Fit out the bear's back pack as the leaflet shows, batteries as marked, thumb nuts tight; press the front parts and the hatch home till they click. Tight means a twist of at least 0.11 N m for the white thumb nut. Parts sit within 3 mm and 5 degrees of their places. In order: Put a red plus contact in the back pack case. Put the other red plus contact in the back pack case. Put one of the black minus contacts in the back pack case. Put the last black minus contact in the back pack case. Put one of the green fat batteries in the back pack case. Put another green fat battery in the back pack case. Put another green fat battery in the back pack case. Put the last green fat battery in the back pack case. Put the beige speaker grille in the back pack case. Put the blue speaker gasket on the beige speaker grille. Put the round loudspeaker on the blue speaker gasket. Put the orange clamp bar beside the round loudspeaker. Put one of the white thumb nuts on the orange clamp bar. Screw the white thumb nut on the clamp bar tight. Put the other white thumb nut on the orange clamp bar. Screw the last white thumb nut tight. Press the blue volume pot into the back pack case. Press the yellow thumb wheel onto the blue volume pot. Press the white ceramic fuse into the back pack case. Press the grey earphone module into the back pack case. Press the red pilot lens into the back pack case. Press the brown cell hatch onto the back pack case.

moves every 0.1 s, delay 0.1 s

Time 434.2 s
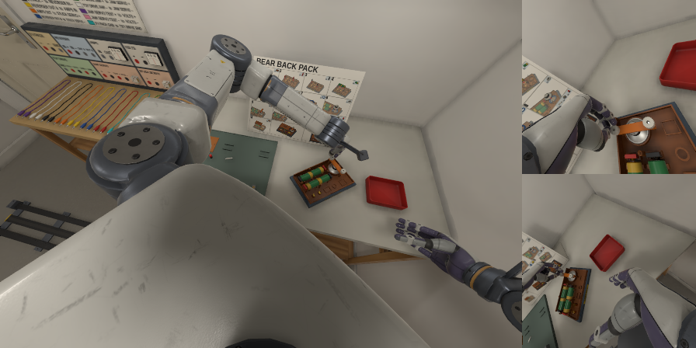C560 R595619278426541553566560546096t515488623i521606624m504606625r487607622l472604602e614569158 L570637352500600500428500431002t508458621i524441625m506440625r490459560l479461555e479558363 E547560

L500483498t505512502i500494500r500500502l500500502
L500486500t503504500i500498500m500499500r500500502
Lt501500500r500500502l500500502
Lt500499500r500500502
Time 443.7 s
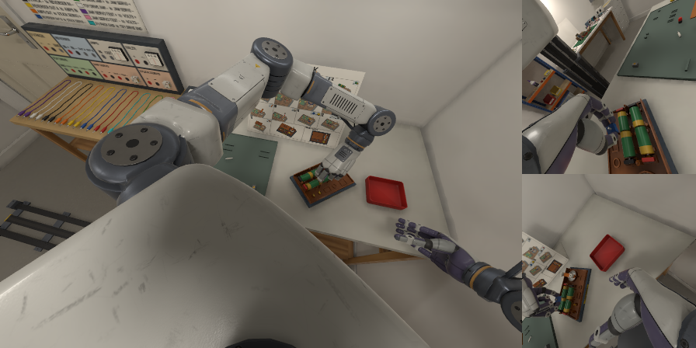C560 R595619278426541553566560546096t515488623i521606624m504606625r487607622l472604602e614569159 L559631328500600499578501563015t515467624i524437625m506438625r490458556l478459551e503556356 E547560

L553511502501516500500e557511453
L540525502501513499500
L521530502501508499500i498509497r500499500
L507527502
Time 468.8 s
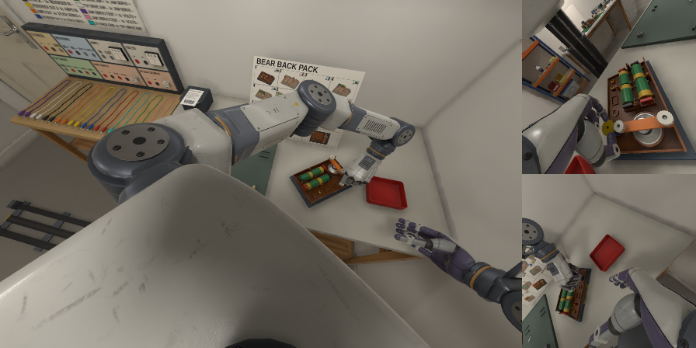C560 R595619278426541553566560546096t515488623i521606624m504606625r487607622l472604602e614569159 L580645329500600500570500572012t518472607i517435608m506455563r490457556l478458551e527568335 E547560

L501505500
L500505499
L500506500
L500506500
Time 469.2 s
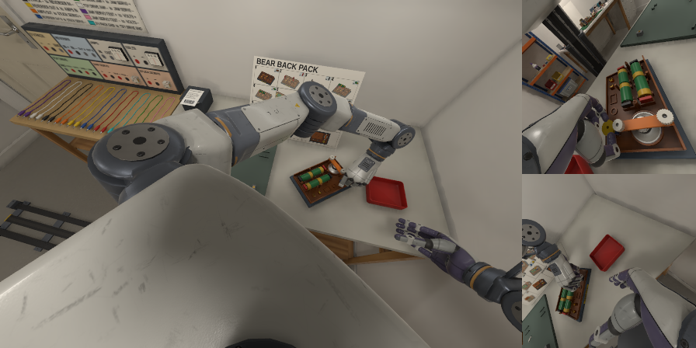C560 R595619278426541553566560546096t515488623i521606624m504606625r487607622l472604602e614569159 L580647329500600503570498572012t518472607i517435608m506455563r490457556l478458551e527568335 E547560

L500500500
hold
hold
hold
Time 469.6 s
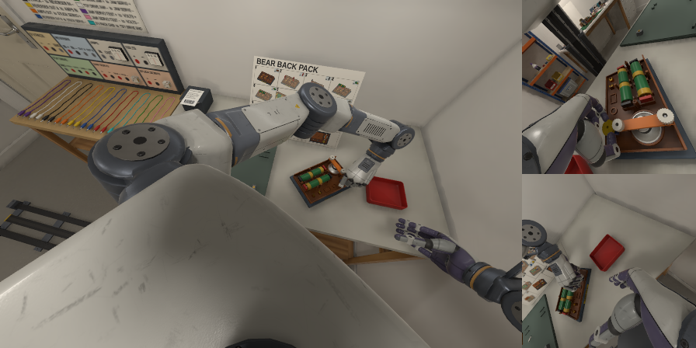C560 R595619278426541553566560546096t515488623i521606624m504606625r487607622l472604602e614569159 L581647329500600503570498572012t518472607i517435608m506455563r490457556l478458551e527569334 E547560

hold
hold
L499500501500499500500
L499501501
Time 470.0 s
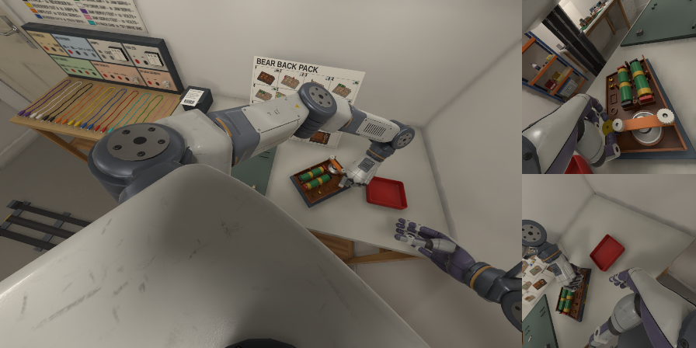C560 R595619278426541553566560546096t515488623i521606624m504606625r487607622l472604602e614569159 L580647329500600503570498572012t518472607i517435608m506455563r490457556l478458551e527569334 E547560

L499501500500500500500
L499500499500502500500
L500500499500501500500
L500501498500499500500
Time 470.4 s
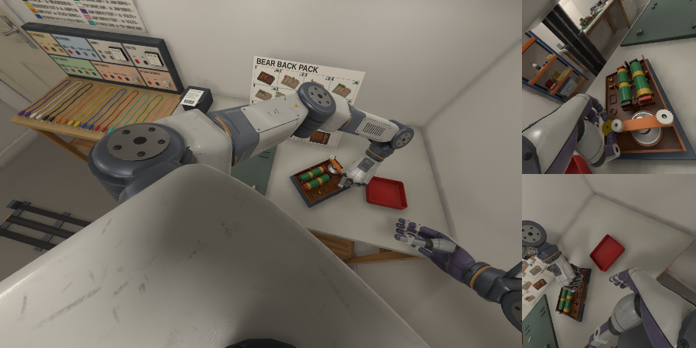C560 R595619278426541553566560546096t515488623i521606624m504606625r487607622l472604602e614569159 L580647329500600503570498572012t518472607i517435608m506455563r490457556l478458551e527569335 E547560

L501501498500499500500
L501501499500501500500
L502501500500501500500
L502501500500499500500
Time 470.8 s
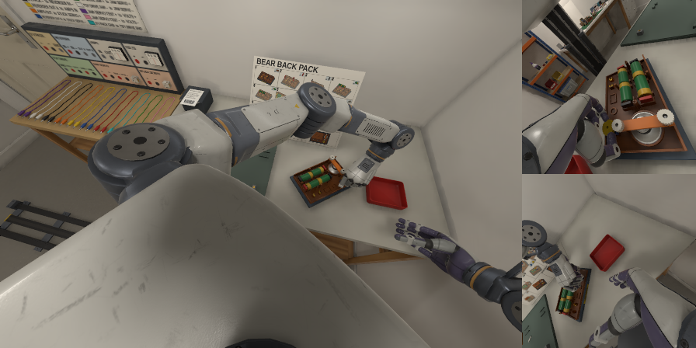C560 R595619278426541553566560546096t515488623i521606624m504606625r487607622l472604602e614569159 L580647329500600503570498572012t518472607i517435608m506455563r490457556l478458551e527569334 E547560

L501500501500499500500t499494497
L500500501500501500500
L499501501500501500500
L499501501500499500500
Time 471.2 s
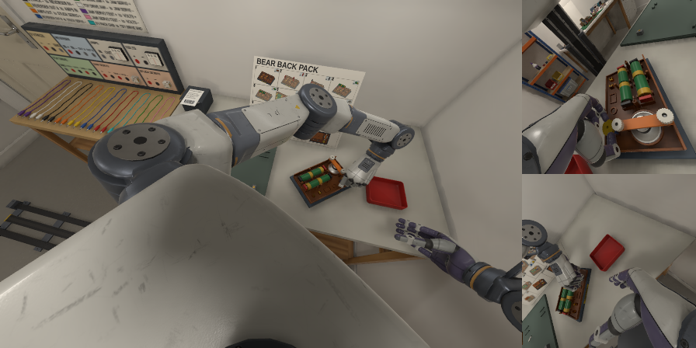C560 R595619278426541553566560546096t515488623i521606624m504606625r487607622l472604602e614569159 L581647329500600503570498572012t518472607i517435608m506455563r490457556l478458551e528569334 E547560

L500500500
L500500499500500500500
hold
hold
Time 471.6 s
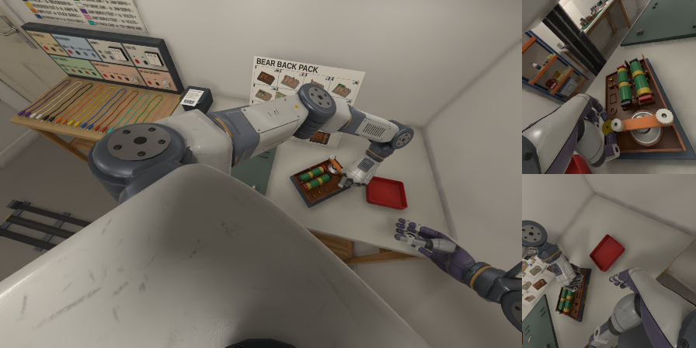C560 R595619278426541553566560546096t515488623i521606624m504606625r487607622l472604602e614569159 L580647329500600503569498572012t517472607i517435608m506455563r490457556l478458551e527569334 E547560

hold
hold
L500502499
L500503499
hold
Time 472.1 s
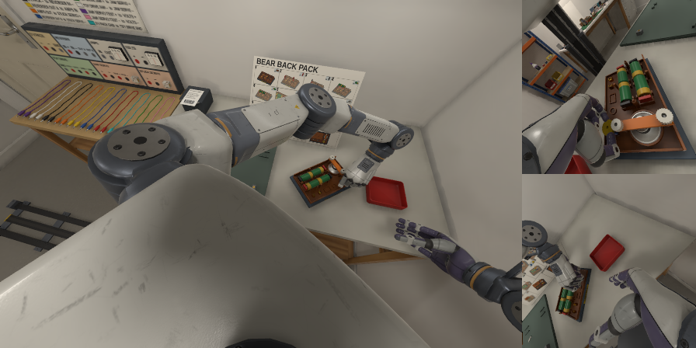C560 R595619278426541553566560546096t515488623i521606624m504606625r487607622l472604602e614569159 L580648329500600503570498572012t517472607i517435608m506455563r490457556l478458551e527569334 E547560

L501501499
hold
hold
Lt500492496i502509495
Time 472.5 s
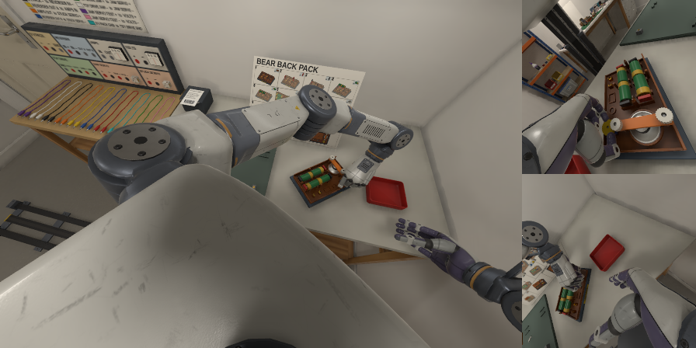C560 R595619278426541553566560546096t515488623i521606624m504606625r487607622l472604602e614569159 L580648329500600503570498572012t517472607i517435608m506455563r490457556l478458551e528570334 E547560

L500503499t500487494i503514493r500500501
L500505499t500485493i503515492
L500506500r499500500
L500508500r500500499
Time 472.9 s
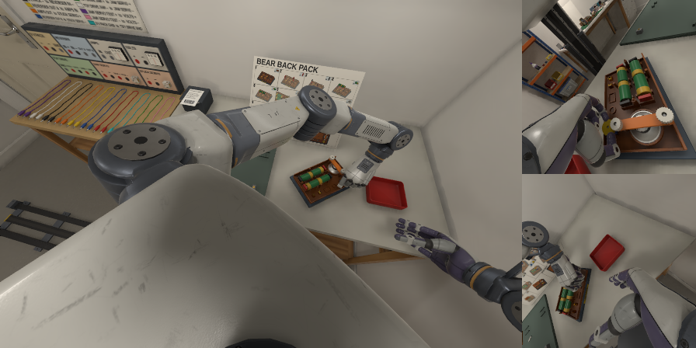C560 R595619278426541553566560546096t515488623i521606624m504606625r487607622l472604602e614569159 L581648329500600503570498572012t518472607i518435607m506455563r490457557l478458551e528570334 E547560

L500510500
L500512500
L500513499
L500512500
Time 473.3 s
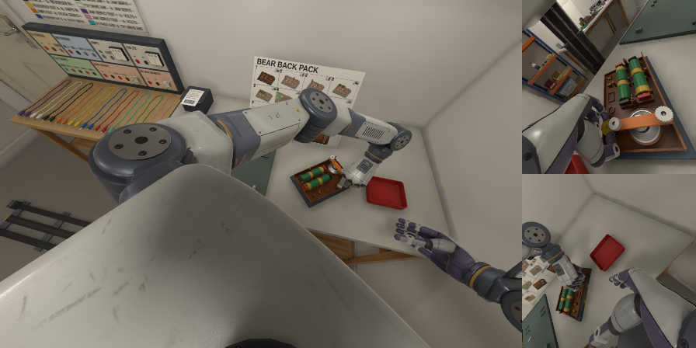C559 R595619278426541553566560546096t515488623i521606624m504606625r487607622l472604602e615569159 L581650329500600503569498572011t517471605i519436606m506455563r490457556l478458551e529571333 E547560

L500507499
L500505499
L500503499
L500500499
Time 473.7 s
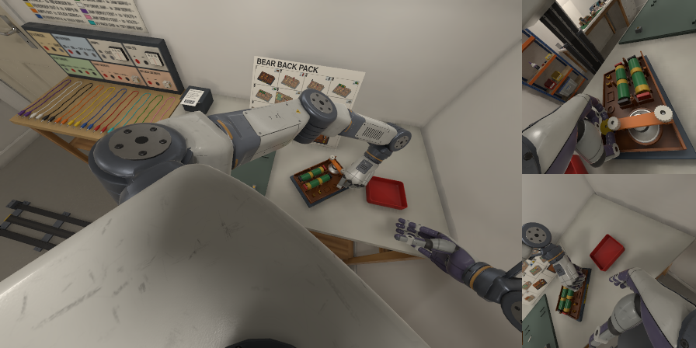C560 R595619278426541553566560546096t515488623i521606624m504606625r487607622l472604602e614569159 L581650329500600503570498572011t517471605i519436606m506455563r490457556l478458551e528571332 E547560

L500498499
L500498499
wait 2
Lt501493497i501508497
Lt500500499i500501500
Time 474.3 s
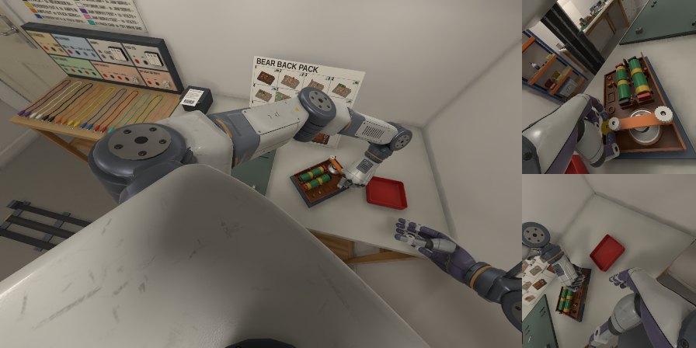C560 R595619278426541553566560546096t515488623i521606624m504606625r487607622l472604602e614569159 L580649329500600503570498572011t517472607i518436607m506455563r490457556l478458551e528570333 E547560

Lt500502500i500498500
Lt499504500i500497500
hold
hold
Li500499500m500500502r500501501l500501501
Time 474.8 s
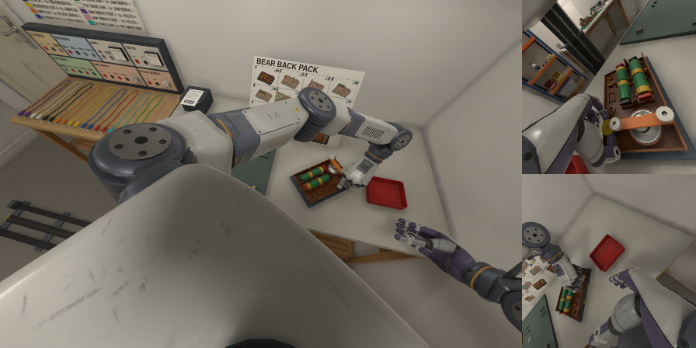C560 R595619278426541553566560546096t515488623i521606624m504606625r487607622l472604602e614569159 L580649329500600502570498572017t517476607i518433607m506455563r490457556l478458551e528570333 E547560

Li499499500m500501506r500501502l500500503
Li499498500m500500506r500502506l500501504
Lm500500506r500501504l501503504
L500497500m500500505l501503504
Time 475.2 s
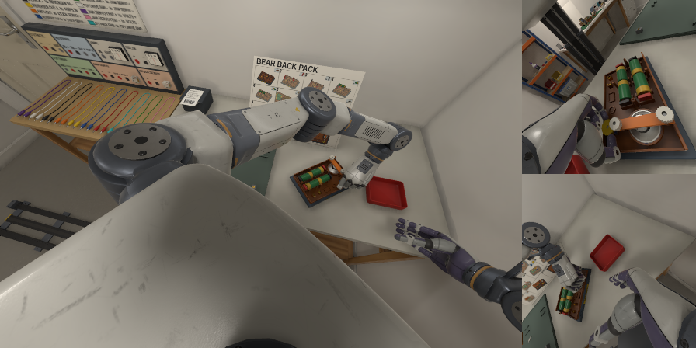C560 R595619278426541553566560546096t515488623i521606624m504606625r487607622l472604602e614569159 L580649329500600503570498572018t517476607i517431607m506456569r490459560l478459555e528570333 E547560

L500492500m500501504r500502503
L500484500r500502503l500500503
L500476500m500500501r500501503e496482511
L500472500m500500501
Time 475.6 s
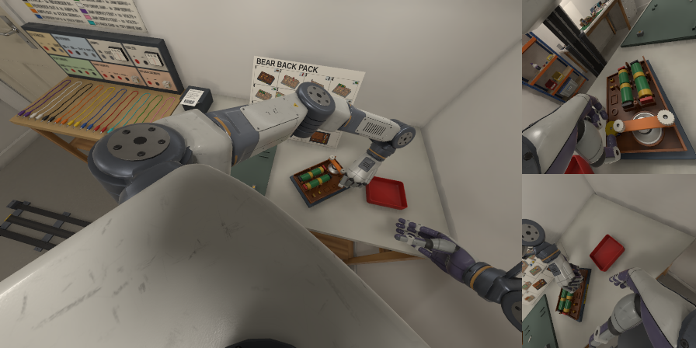C560 R595619278426541553566560546096t515488623i521606624m504606625r487607622l472604602e614569159 L580645329500600503570498572017t517476607i517431607m506457573r490461564l478461559e527569335 E547560

L500474500r500499501
L500481500r500499501
L500490500
hold
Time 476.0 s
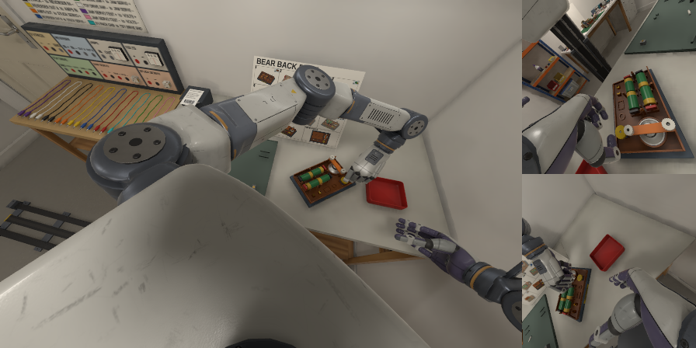C560 R595618278426541553566560546096t515488623i521606624m504606625r487607622l472604602e614569159 L580635329500600503570498572017t517476607i517431607m506457574r490460565l478461559e525562339 E547560

hold
hold
L494501502500499500500t501495500i500504501
L486501504500497500500
L475502507500494500500i500505500
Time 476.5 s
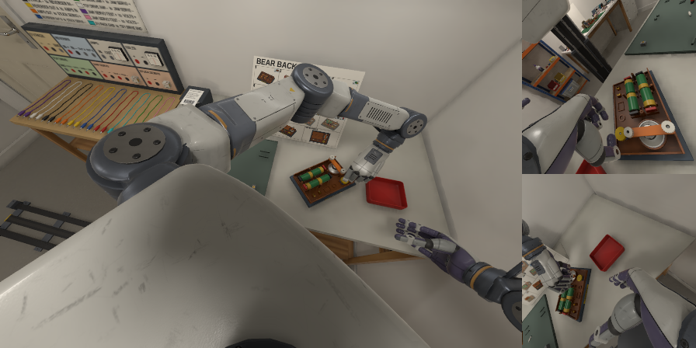C560 R595619278426541553566560546096t515488623i521606624m504606625r487607622l472604602e614569159 L579635329500600503569498573014t517474607i517433608m506457574r490460566l478461559e524562340 E547560

L465503509500492499500t500498500i500505500e464495531
L454503512500490499500e450493536
L446503514500488500500t500498500i500502500e442493535
L441504515500486500500t500501499i500502499e438497531
